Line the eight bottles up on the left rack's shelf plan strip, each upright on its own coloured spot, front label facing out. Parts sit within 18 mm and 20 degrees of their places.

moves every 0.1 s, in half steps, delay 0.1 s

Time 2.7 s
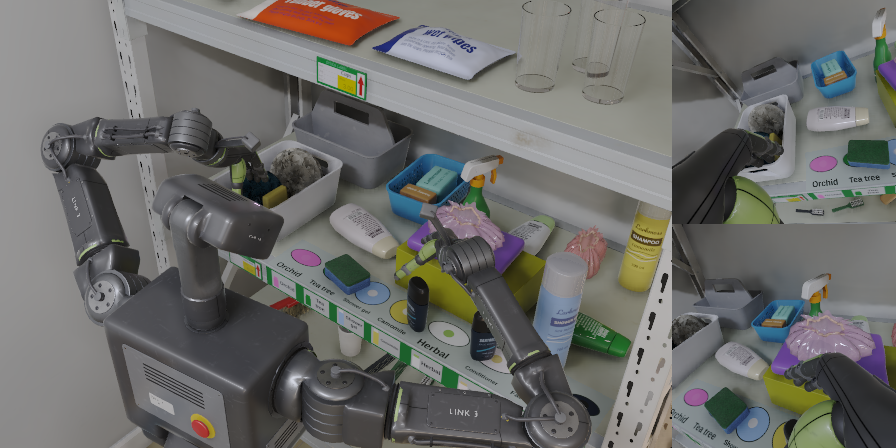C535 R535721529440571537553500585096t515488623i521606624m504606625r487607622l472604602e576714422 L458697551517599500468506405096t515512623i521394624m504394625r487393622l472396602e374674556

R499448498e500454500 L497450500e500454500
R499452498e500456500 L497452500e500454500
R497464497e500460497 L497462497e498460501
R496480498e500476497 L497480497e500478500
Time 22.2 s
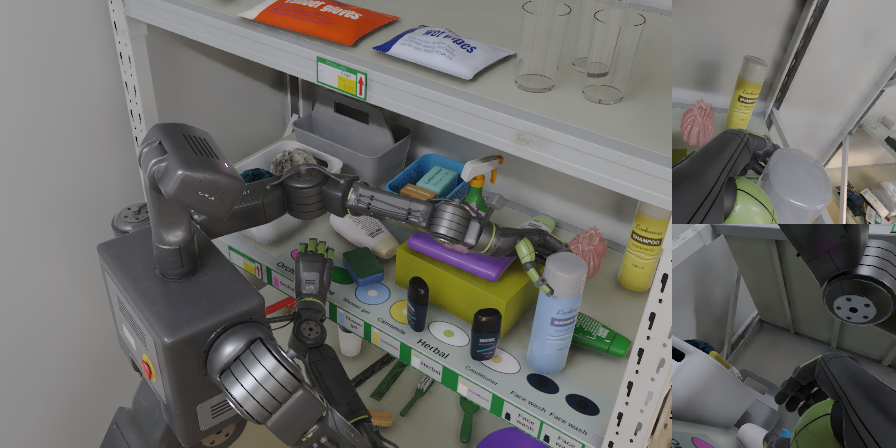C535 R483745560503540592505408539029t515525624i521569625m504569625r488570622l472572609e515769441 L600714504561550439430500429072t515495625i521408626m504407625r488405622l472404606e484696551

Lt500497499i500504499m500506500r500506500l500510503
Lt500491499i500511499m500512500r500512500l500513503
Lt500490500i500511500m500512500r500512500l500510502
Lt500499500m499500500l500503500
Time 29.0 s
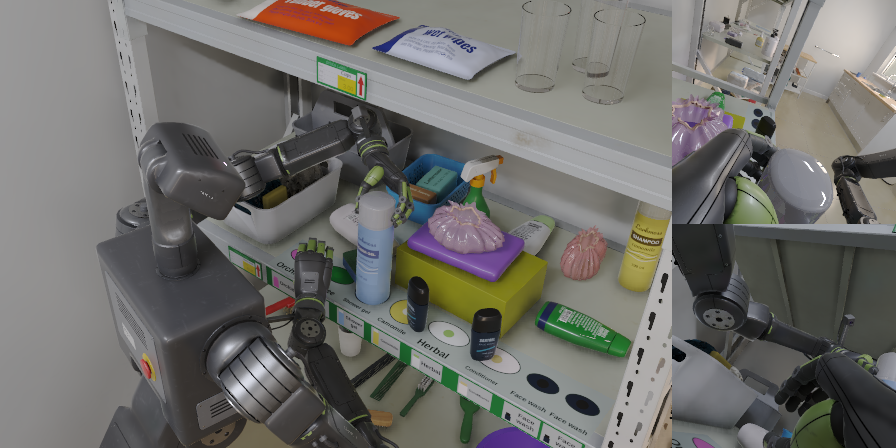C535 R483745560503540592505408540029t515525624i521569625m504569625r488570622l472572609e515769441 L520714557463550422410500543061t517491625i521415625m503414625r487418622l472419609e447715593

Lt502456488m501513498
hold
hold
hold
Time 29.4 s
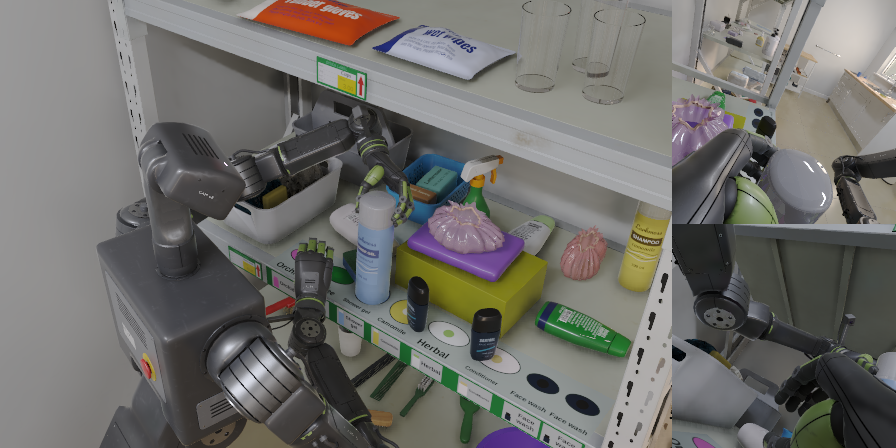C535 R483745560503540592505408540029t515525624i521569625m504569625r488570622l472572609e515769441 L520714557462550422410500543061t516491625i521415625m504413625r487418622l472419609e447715593

L498498495t501470495i500516499m501509499r501504500
L500496496t500493500i500504500m500502500r500501500
Lt500502500i500498500m500499500r500499500l500498500
L499496497t500503500i500496500m500496500r500496500l500496500
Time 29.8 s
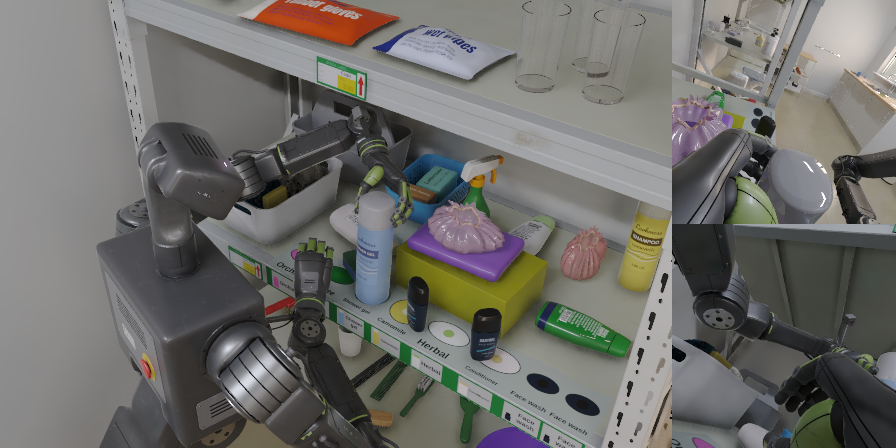C535 R483745560503540592505408540029t515525624i521569625m504569625r488570622l472572609e515769441 L520714557462550422410500543064t515493625i521414625m504413626r487417622l472418609e447715593

Lt501507499i500493500m500493500r500493500l500493500
Lt501514499i500487500m500487500r500488500l500487497
Lt500511499i500493500m500493500
Lt499503500i500499500m500500499
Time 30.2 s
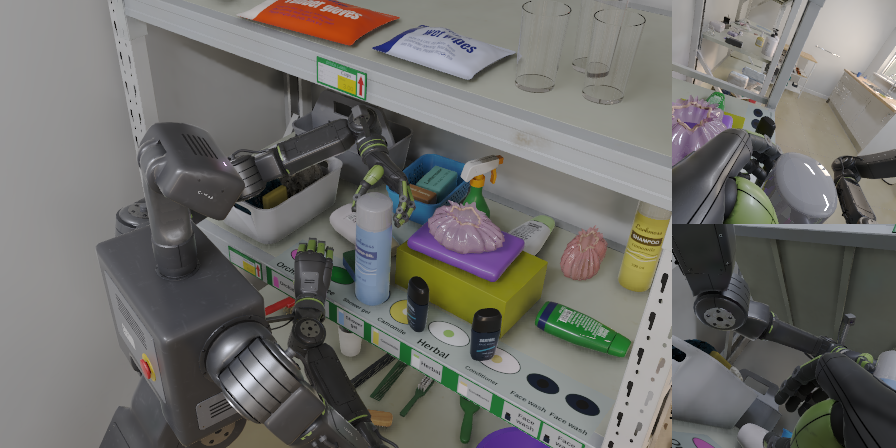C535 R483745560503540592505408540029t515525624i521569625m504569625r488570622l472572609e515769441 L520713557463550422410500543086t516504624i521403626m503402626r487407622l472407608e447715593

Lt499497501
hold
hold
Lt500499500
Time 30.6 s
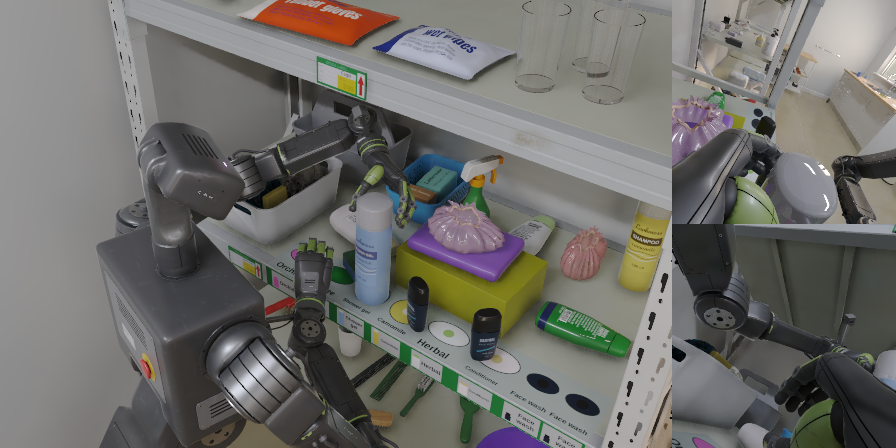C535 R483745560503540592505408540029t515525624i521569625m504569625r488570622l472572609e515769441 L520713557462550422410500543084t515503625i521404626m504404625r487404622l472403606e447715593

hold
R502496496501498498500t500494500i500506500m500506500r500506500l500506500 L500496500t500501500i500499500m500499501r500499500l500499500
R510488489503492493500t500488500i500512500m500512500r500512500l500511500 L507486517t500501500
R520478481506486487500r500510500 L518474533
R531468468508476479500 L523466544
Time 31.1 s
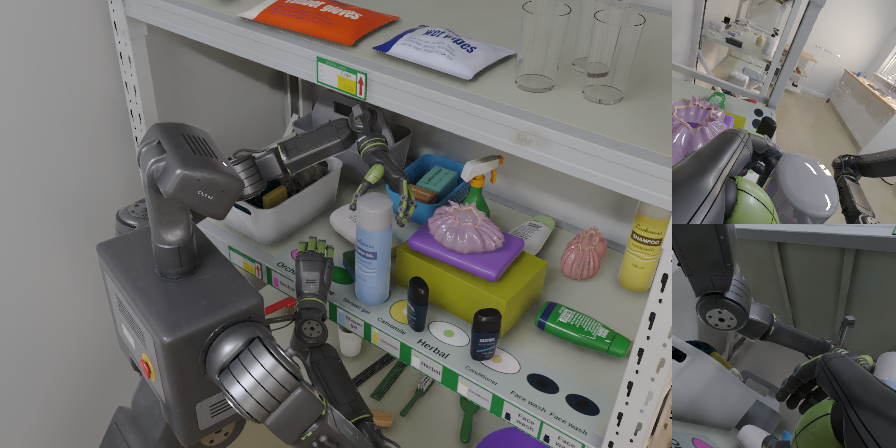C535 R484743559501538592500408538045t515517624i521577626m504578625r488578622l472581609e519766438 L521712560463550422410500543085t515503625i521403626m504404626r487404622l472403606e450712592

R538462458506470474500 L523464544
R544458450499466469500 L514476527
R546460445494464466500 L502490505
R551464440486466464500 L496498498
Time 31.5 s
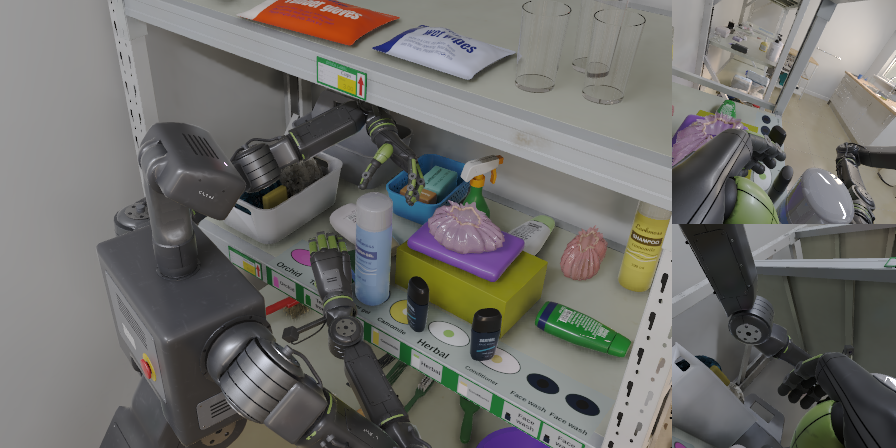C535 R492736550488538592473410534053t515513624i521581625m504581625r488581622l472583609e534750427 L526707567462550422410500543085t515503625i521403626m504403626r487404622l472404607e456705589

R554470437477470465500
R568476437467478467500
R579482440461488470500e538354447
R588486449458500476500e522366455
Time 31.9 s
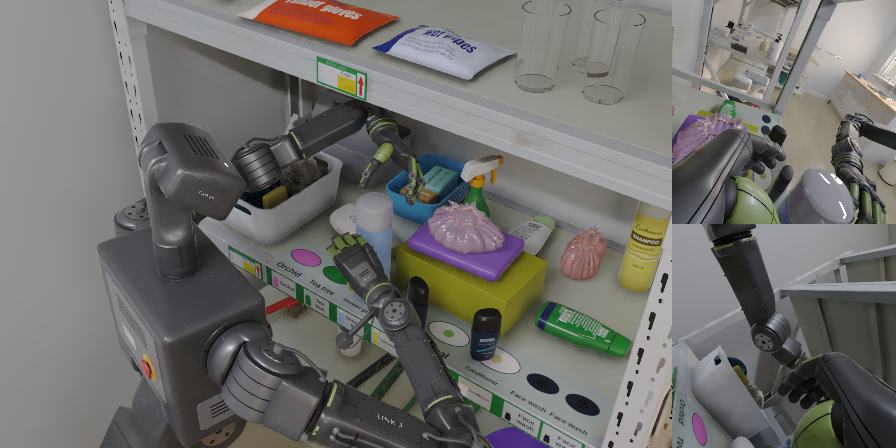C535 R505732537484558579444428541053t515513624i521581625m504581625r488581622l472583609e546721415 L526707567462550422410500543085t515503625i521403626m504403626r487404622l472404607e456705589

R594488456458510480500e507386470
R599490461459518485500e500406476
R599492463460522487500e495416482
R597494464461526488500
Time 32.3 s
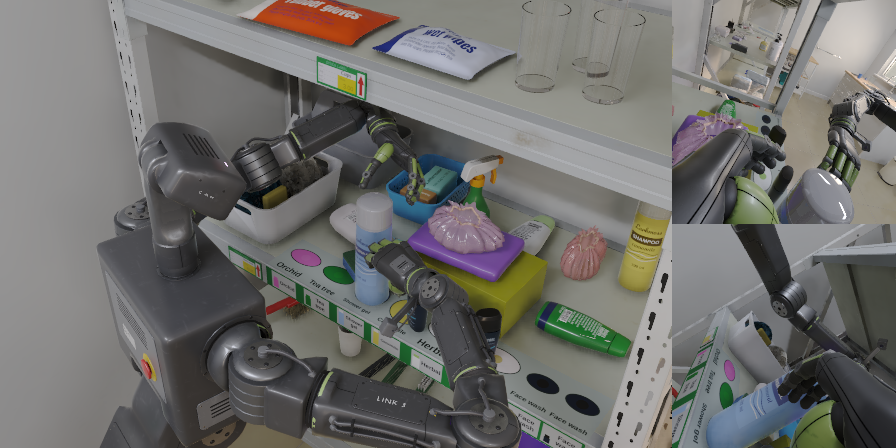C535 R524732528496579561440450562053t515513624i521581625m504581625r488581622l472583609e547704409 L526706567462550422410500543085t515503625i521403626m504403626r487404622l472404607e456705589

R595494463463532489500
R594494461463536489500
R589498458464536492500
R580498458468536493500e493456506
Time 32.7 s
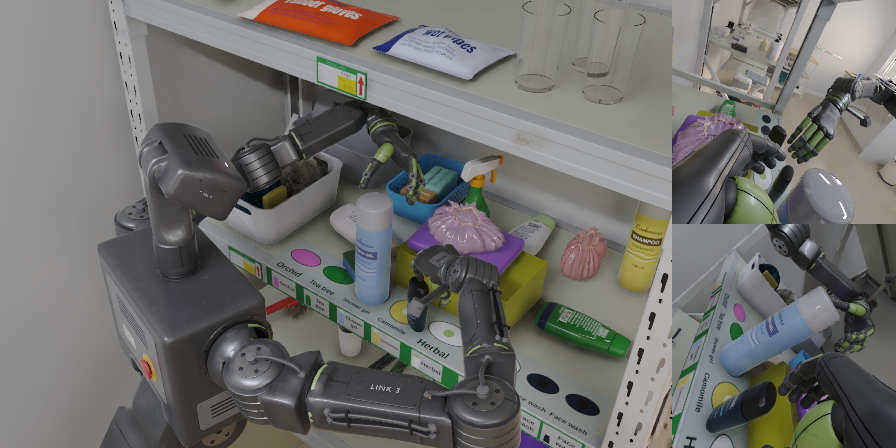C535 R549732517516593532456478587053t515513624i521581625m504581625r488581622l472583609e545688407 L526707567462550422410500543085t515503625i521403626m504403626r487404622l472404607e456705589

R570498460472536493500
R554494466478530494500
R537496473484522497500
R518498484490512498500
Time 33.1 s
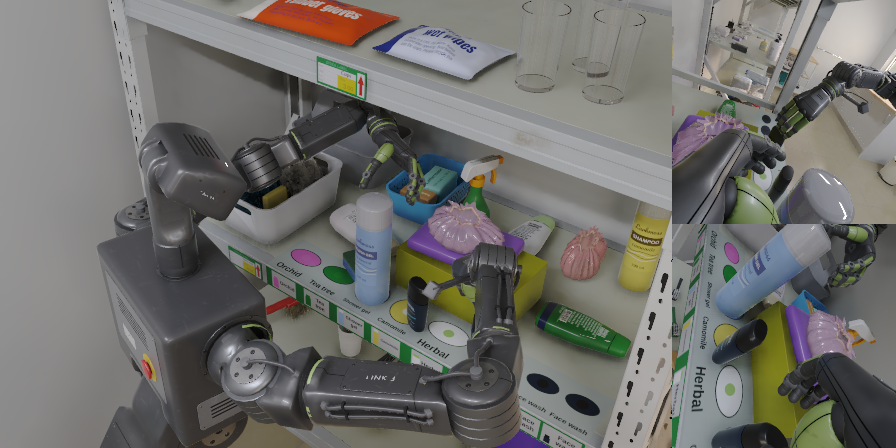C535 R562732509524596511476495597053t515513624i521581625m504581625r488581622l472583609e543683407 L526707567462550422410500543085t515503625i521403626m504403626r487404622l472404607e456705589

hold
hold
R497498501
hold
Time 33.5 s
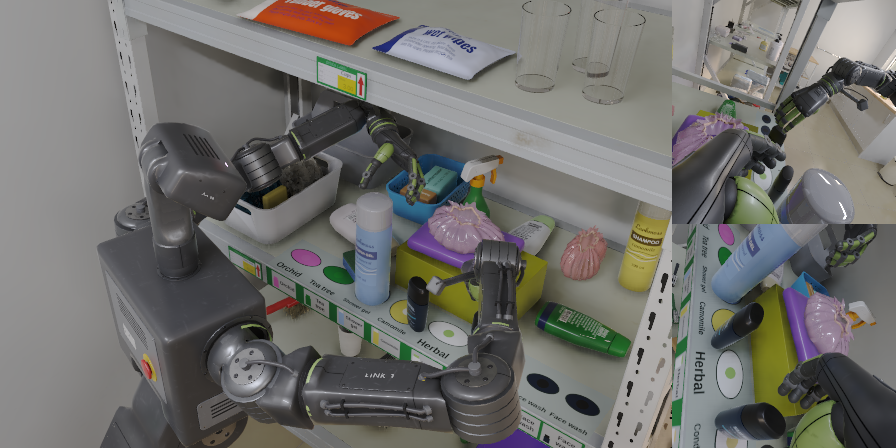C535 R565732507526597505481500598053t515513624i521581625m504581625r488581622l472583609e543682408 L526707567462550422410500543085t515503625i521403626m504403626r487404622l472404607e456705589

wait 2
R496498500 L496498500
L493498501
R496496500
R496496500
hold
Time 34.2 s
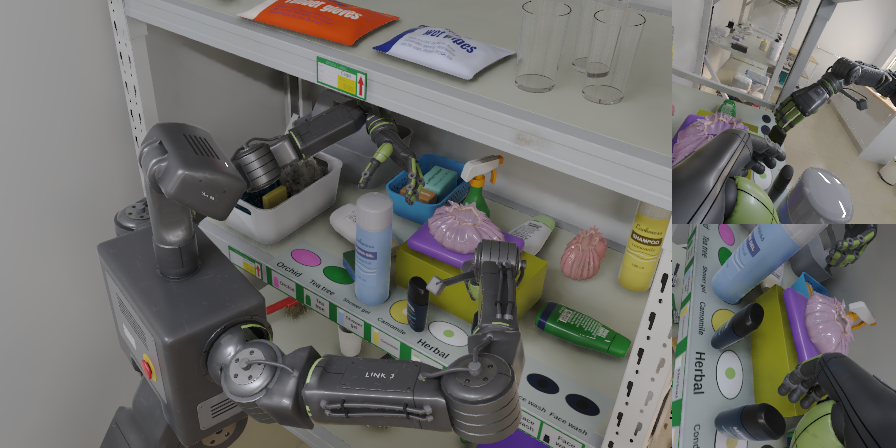C535 R565732507525597505481500598053t515513624i521581625m504581625r488581622l472583609e543682408 L525707568462550422410500543085t515503625i521403626m504403626r487404622l472404607e456705589

hold
R502516501500502500500
R505534503
R509544504500504500500
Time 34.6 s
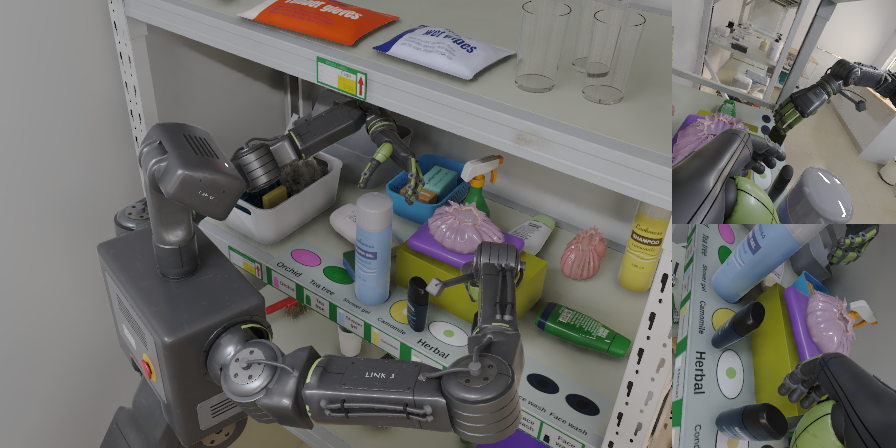C535 R566736508525597505482500598053t515513624i521581625m504581625r488581622l472583609e544683408 L525707568462550422410500543085t515503625i521403626m504403626r487404622l472404607e456705589

R509546504t500501500r500498500l500498500e507512512
R507542503500502500500t500508500i500496500m500498500e506508512
R505532503500502500500t500505500i500495500m500495500r500495500l500495500
R504520502i500495500m500495500
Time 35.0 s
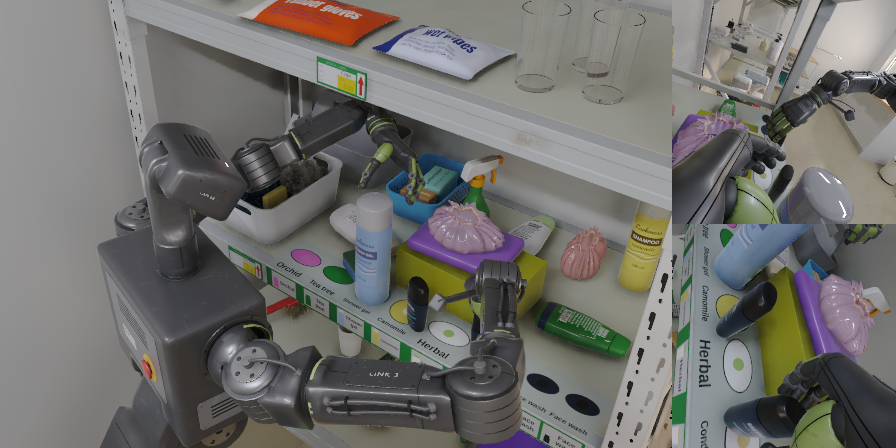C535 R568745509525597504484500599045t515518624i521578625m504579625r488578622l472580609e545685410 L526707568462550422410500543085t515503625i521403626m504403626r487404622l472404607e456706589

R502512501t500505500i500497500m500498500
Rt500499500i500499500
Rt500499500m500499500
hold
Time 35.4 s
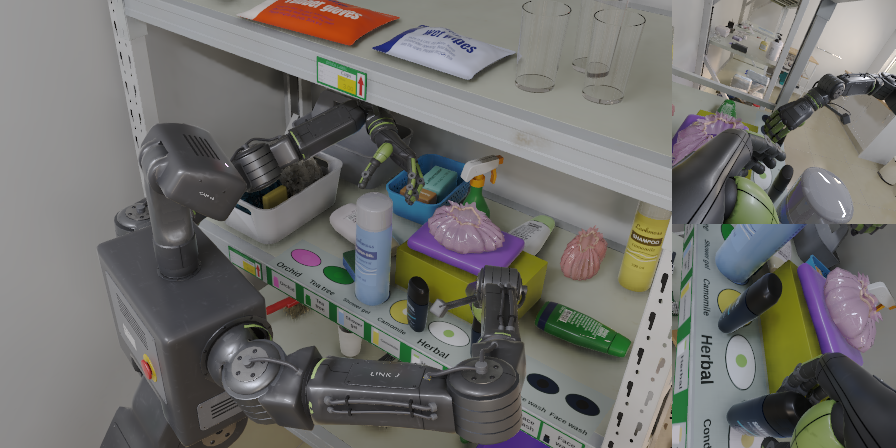C535 R569747509525597504484500599042t515519624i521575625m504576625r488576622l472578609e545686410 L525707568462550422410500543085t515503625i521403626m504403626r487404622l472404607e456706589

Rt500511500i500488500m500488500r500488500l500488500
Rm500488500
Rt500511500i500488500m500488500r500488500l500489500
Rt500503499i500496499m500499499r500495500
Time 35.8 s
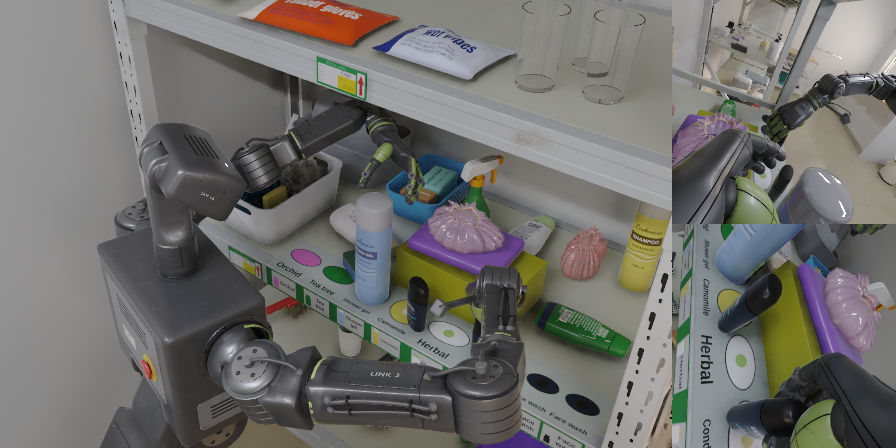C535 R568747509525597504484500599028t515523625i521567626m504567626r488564622l472566609e545686410 L525707568462550422410500543085t515503625i521403626m504403626r487404622l472404607e456705589

Rt501513496i500493497m500499498
Rt502523493i499490496m500497497
R498496499t502524493i499488496m500494498
R496488500i499486496m500493498r500496498
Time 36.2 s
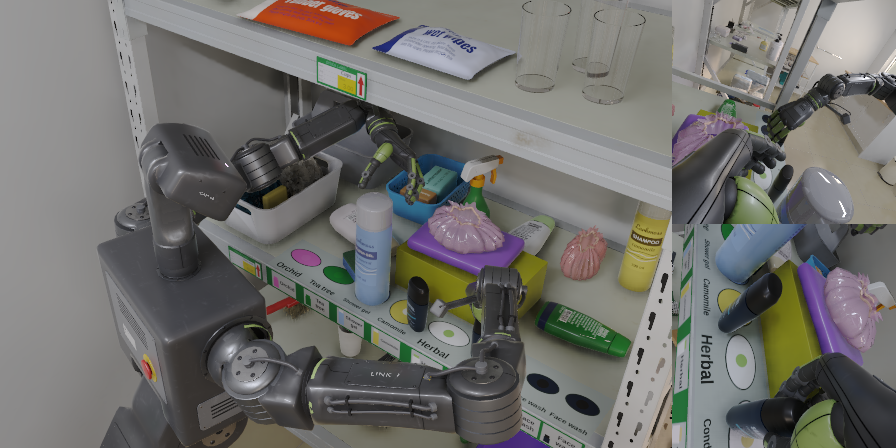C535 R569747509525597504484500599027t515526624i521568626m504568625r487562622l472564609e545686410 L526707568462550422410500543085t515503625i521403626m504403626r487404622l472404607e456706589

R496478500 L496498498
R496470500
R498468499r501498500
R497470501
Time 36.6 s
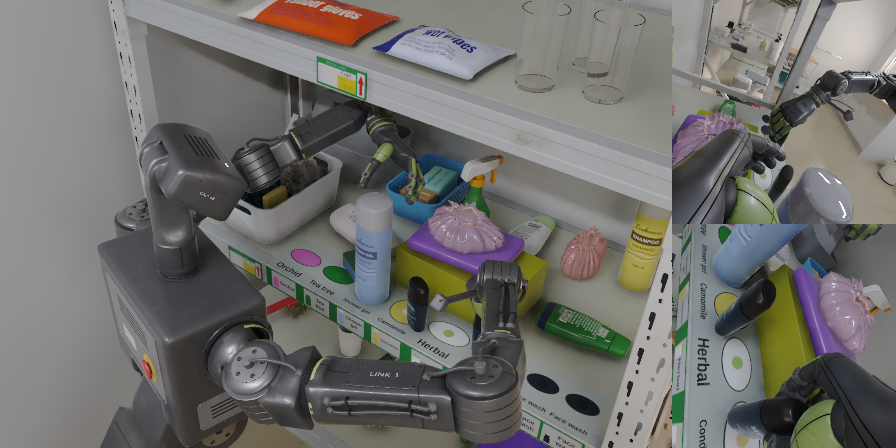C535 R568742509525597504484500599027t515526624i521568626m504567625r487561621l472564609e545685410 L526707568462550422410500543085t515503625i521403626m504403626r487404622l472404607e456705589

R497480501
R496490500
hold
hold
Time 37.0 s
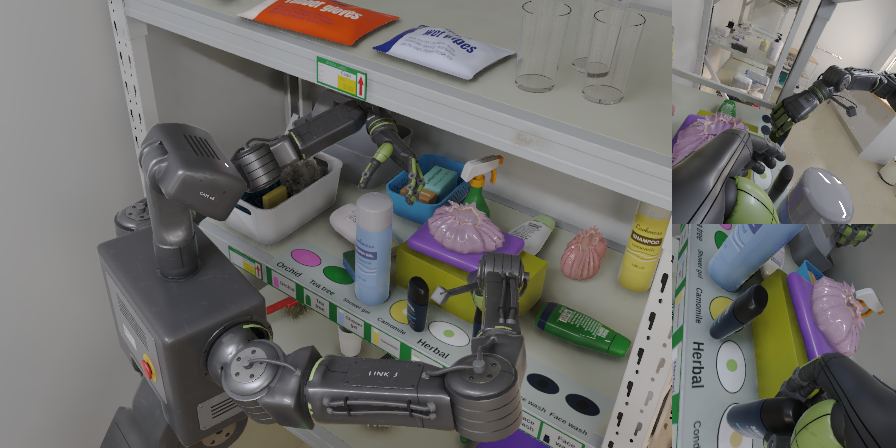C535 R568740509525597504484500599027t515526624i521568626m504567625r488561622l472564609e545684410 L526707568462550422410500543085t515503625i521403626m504403626r487404622l472404607e456705589

R498496499
R504490497500504500500
R511478492500508500500
R528474482501518498500
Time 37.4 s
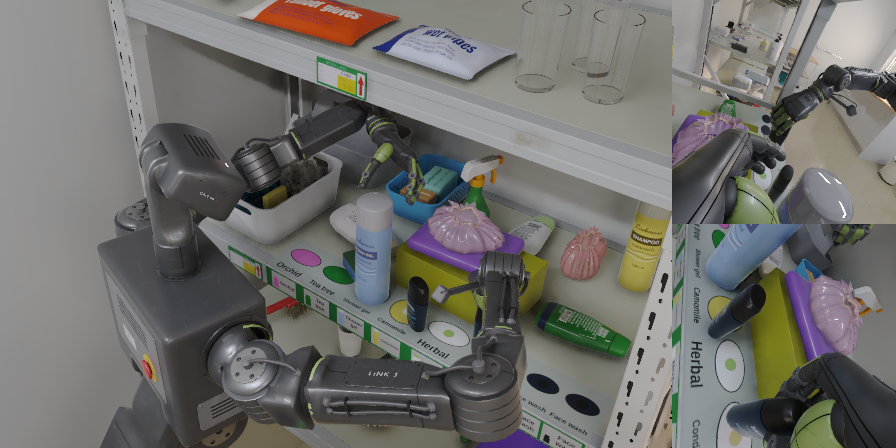C535 R570738508525597503487500599027t515526624i521568626m504567625r488561622l472564609e544684409 L526707568462550422410500543085t515503625i521403626m504403626r487404622l472404607e456705589

R551476471501530498500e494486493
R568482459500538500500e494488493
R579486451500544500500e494490493
R583492447500548500500
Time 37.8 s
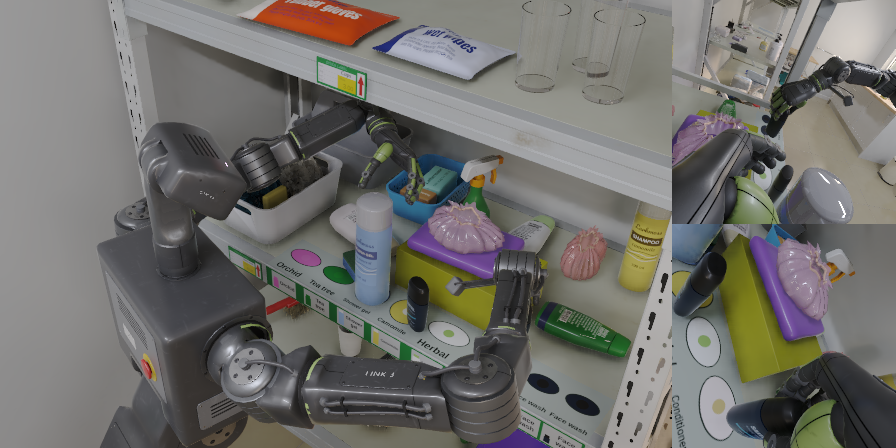C535 R584735500525597497513500599027t516526624i521568626m504567625r488561622l472564609e543681407 L526707568462550422410500543085t515503625i521403626m504403626r487404622l472404607e456705589

R580490443500548500500
R577496441498546499500
R572500441499546497500
R564510444498546499500e500496504
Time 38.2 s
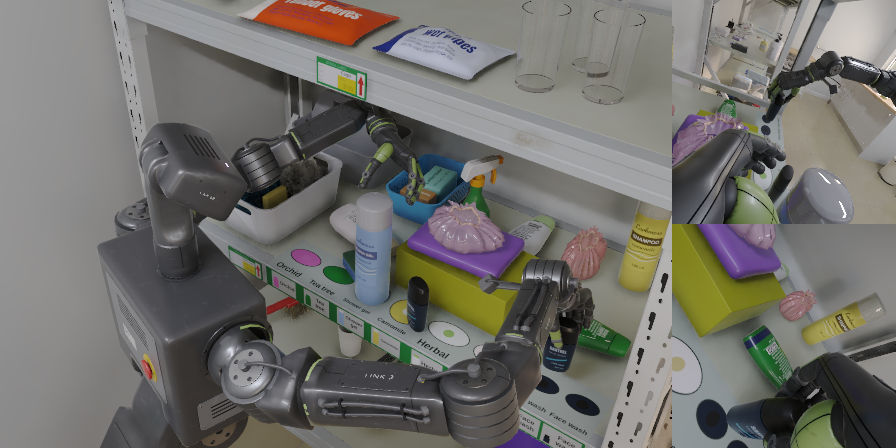C535 R600734489523597489543500590027t516526624i521568626m504567625r488561622l472564609e542681405 L526707567462550422410500543085t515503625i521403626m504403626r487404622l472404607e456705589

R555522449500542500500
R538532463499530497500e508518506
R516542481499514497500e509528504
R500532496
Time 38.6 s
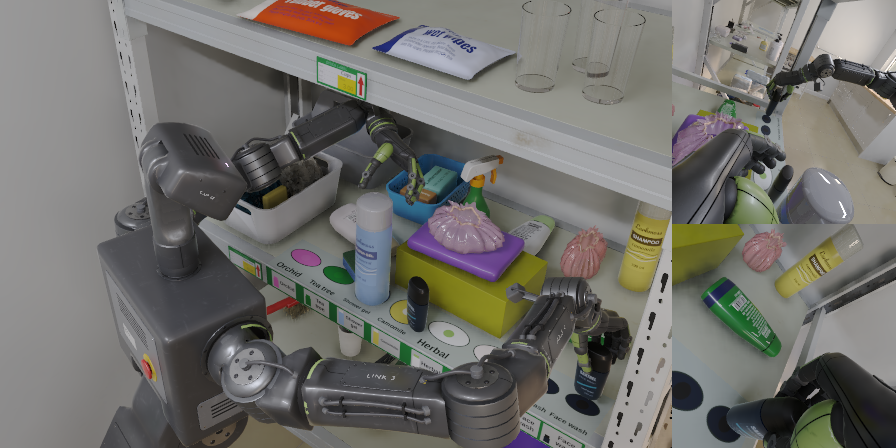C535 R611742479520597483565500576027t516526624i521568626m504567625r488561622l472564609e543684405 L526707567462550422410500543085t515503625i521403626m504403626r487404622l472404607e456705589

R495514502500500500500
hold
hold
hold
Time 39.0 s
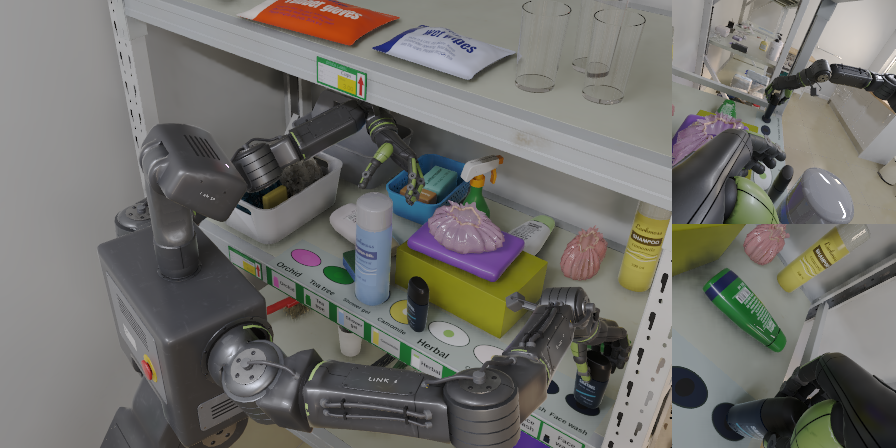C535 R610744479519597483565500576027t516526624i521568626m504567625r488561622l472564609e543685405 L526707567462550422410500543085t515503625i521403626m504403626r487404622l472404607e456706589

hold
hold
R497494501
hold
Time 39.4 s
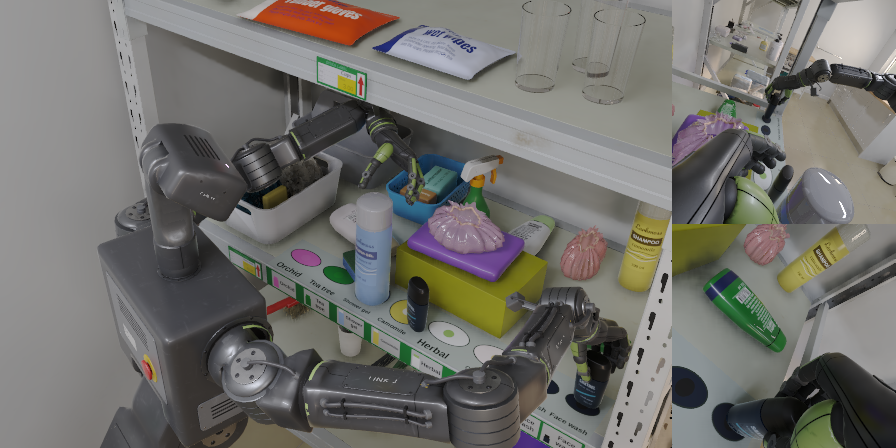C535 R611744479519597483565500576027t516526624i521568626m504567625r488561622l472564609e543685406 L526707567462550422410500543085t515503625i521403626m504403626r487404622l472404607e456706589

hold
hold
R495496502
R491498505497500501500
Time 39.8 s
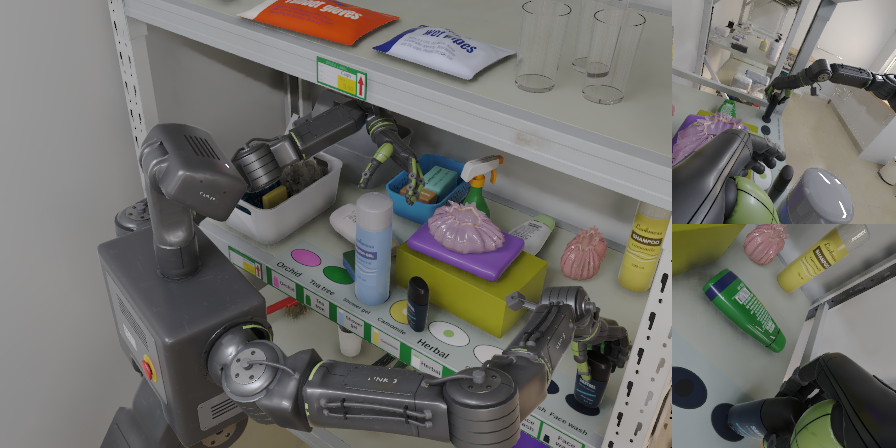C535 R611744480519597483565500576027t516526624i521568626m504567625r488561622l472564609e543685406 L526707567462550422410500543085t515503625i521403626m504403626r487404622l472404607e456706589

R491502505t500522493m501493498r500497499
R494506504
R496508500
R496508500
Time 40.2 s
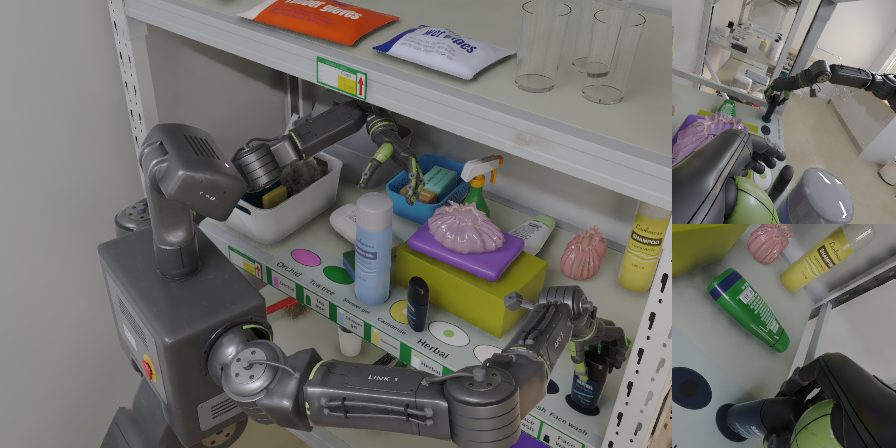C535 R610745480519597482565502576027t515526624i521568626m504567625r488561622l472564609e544685406 L526707567462550422410500543085t515503625i521403626m504403626r487404622l472404607e456706589

R496508498
R497508501
R497508501
R496496500
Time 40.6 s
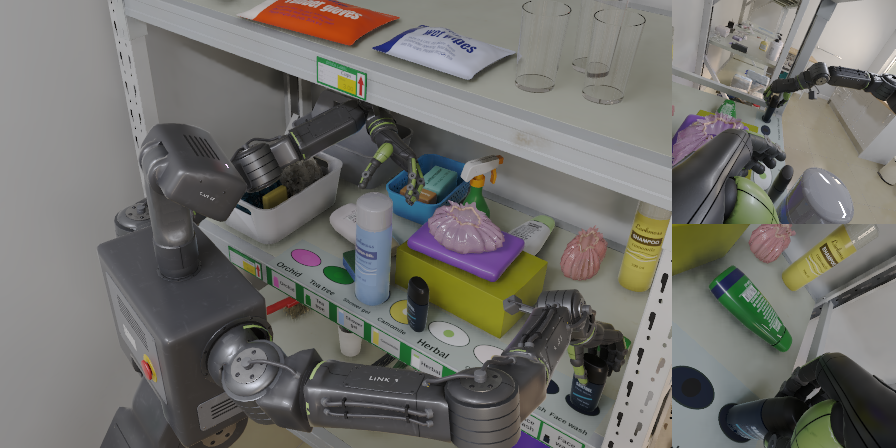C535 R610747480519596482565501576027t515526624i521568626m504567625r488561622l472564609e544686407 L525706567462550422410500543085t515503625i521403626m504403626r487404622l472404607e456706589

hold
R498496499
hold
hold
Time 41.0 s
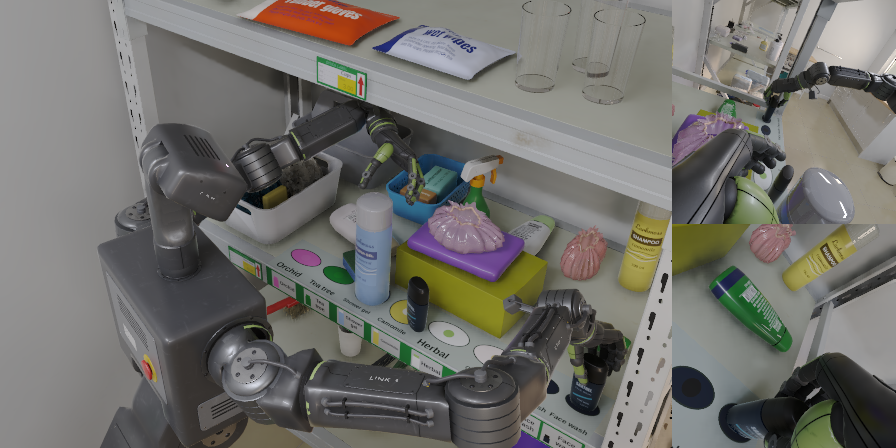C535 R610747480519597482565502576027t515526624i521568626m504567625r488561622l472564609e544686406 L526707567462550422410500543085t515503625i521403626m504403626r487404622l472404607e456706589

hold
Rt501515497i500491498m500496499r500498499
Rt500503500i500498500m500499500r500499500
Rt500499500i500502500m500502500r500502500l500502500
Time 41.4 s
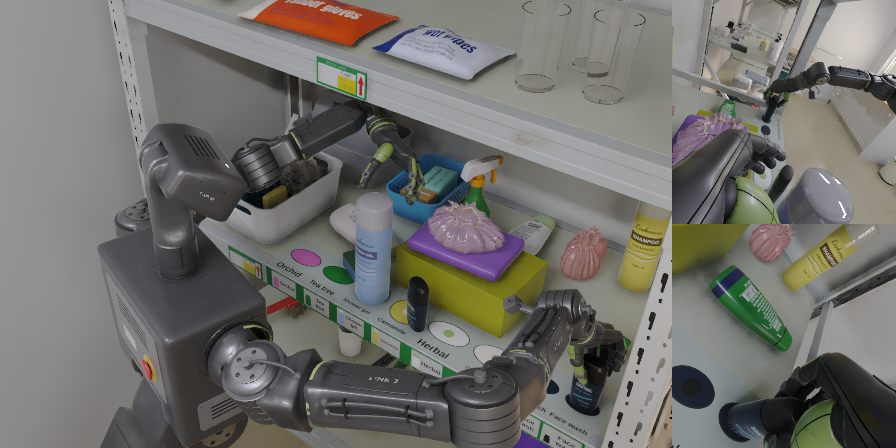C535 R610747480519597482565502576027t515525624i521568626m504568626r487561622l472564609e544686406 L526707567462550422410500543085t515503625i521403626m504403626r487404622l472404607e456706589

Rt500497500i500504500m500504500r500504500l500504500
Rt500494500i500506500m500507500r500509500l500509500
Rt500492500i500508500m500508500r500515500l500513500
Rt500495500i500505500m500505500r500512500l500511500
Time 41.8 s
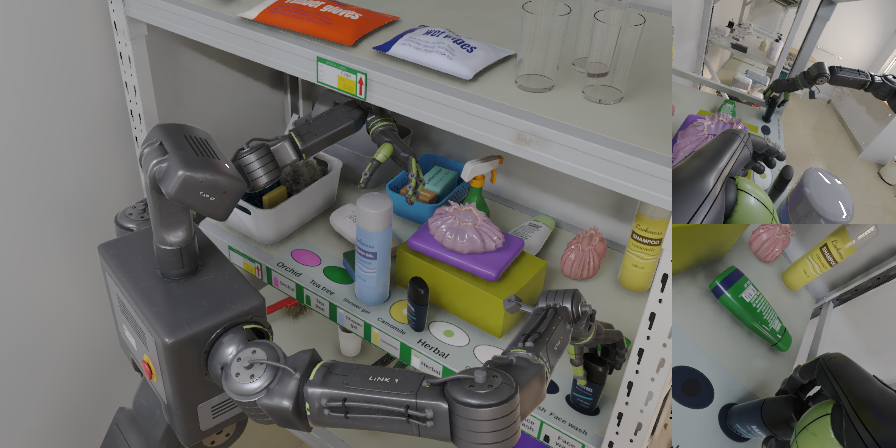C535 R610747480519597482565501576041t515519625i521575626m504575626r487571622l472573610e544686406 L526707567462550422410500543085t515503625i521403626m504403626r487404622l472404607e456706589

hold
Rr500501499
hold
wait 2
R492476503
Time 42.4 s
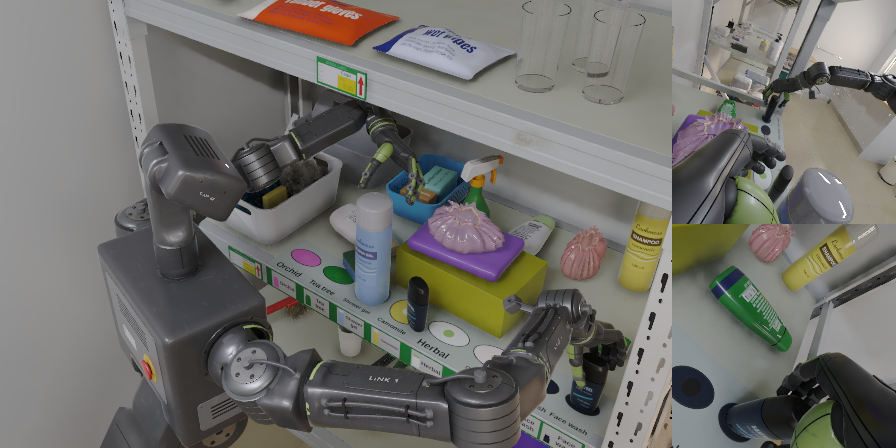C535 R610747480519597482565502576045t515517625i521577626m504577626r487577621l472579609e544686406 L526707567462550422410500543085t515503625i521403626m504403626r487404622l472404607e456706589

R488454507
R482434514
R475424519t500496500i500504500m500504500r500504500l501504500
R458428533505506504500e495464515
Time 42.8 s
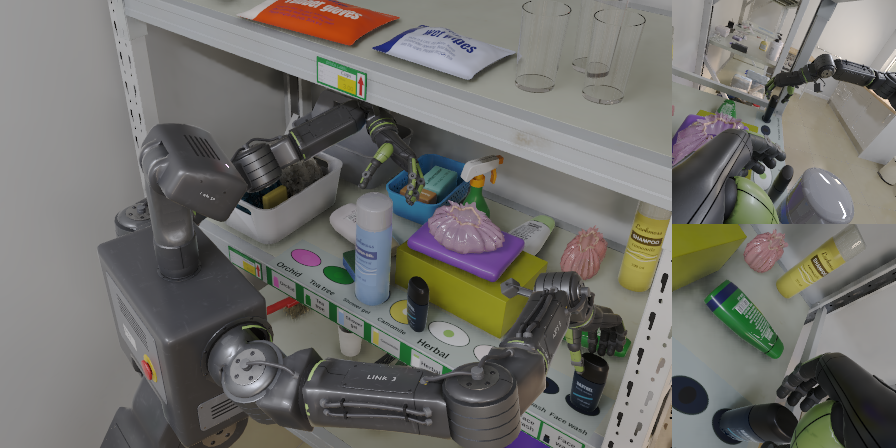C535 R607735483519596482565501576047t515516625i521578626m504578626r487578621l472580609e543682406 L526707567462550422410500543085t515503625i521403626m504403626r487404622l472404607e456706589

R437444550509512509500
R423466559511514510500
R418484561511516510500
R418496561513518510500
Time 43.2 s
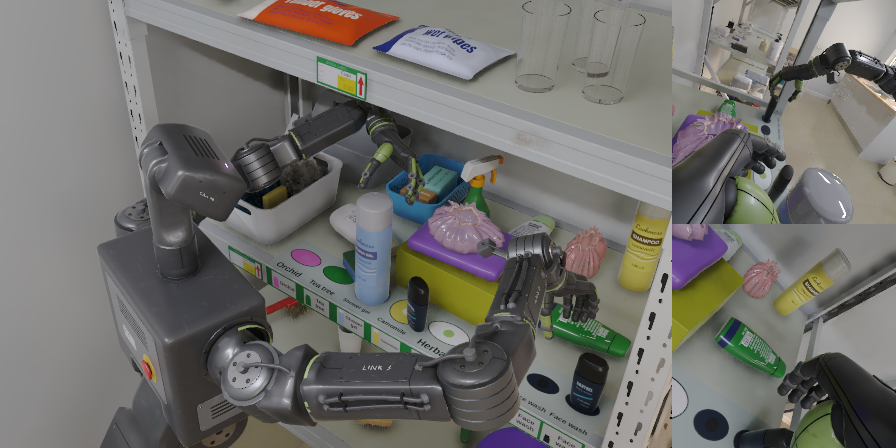C535 R592727494511599488573500569053t515513625i521581626m504581626r487581621l473583609e542677410 L526707568462550422410500543085t515503625i521403626m504403626r487404622l472404607e456706589

R415500562515518510500e503482530
R416504560517518510500e502482532
R414504559517516510500e503486535
R415506557517516510500e504490537
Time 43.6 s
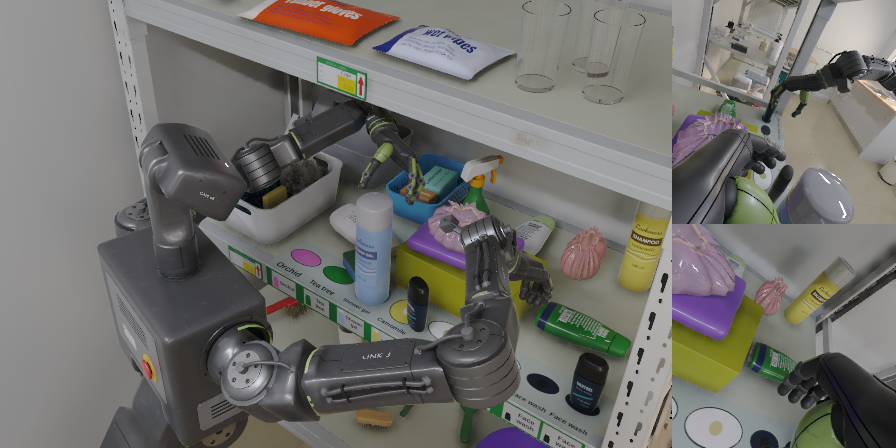C535 R574728507503600498581499559053t515513625i521581626m504581626r487581621l473583609e543673416 L526707567462550422410500543085t515503625i521403626m504403626r487404622l472404607e456706589

R413506556517518510500e504490542
R413508556519518511500e504490546
R413508556519516511500e504490548
R418508552519516511500
